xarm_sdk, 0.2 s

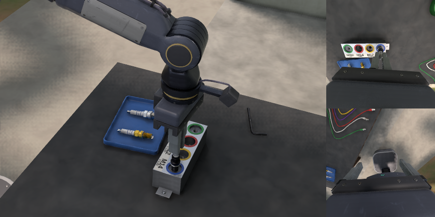R 441 57 279, 0 0 -100, 0 -100 0, 110. L 427 592 114, 1 0 -100, 72 -69 1, 9. Camera 1050 360 751, -73 24 -64, 28 96 3
right.set_servo_cartesian([441.4, 56.7, 279.2, 179.9, 0.2, 0.0])
right.set_gripper_position(850)
left.set_servo_cartesian([426.8, 591.5, 114.5, 179.6, -0.1, 46.2])
left.set_gripper_position(71)

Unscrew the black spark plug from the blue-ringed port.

right.set_servo_cartesian([441.3, 56.7, 279.2, 180.0, 0.1, 0.0])
left.set_servo_cartesian([425.3, 593.0, 116.8, 179.8, -0.1, 46.2])
left.set_gripper_position(187)
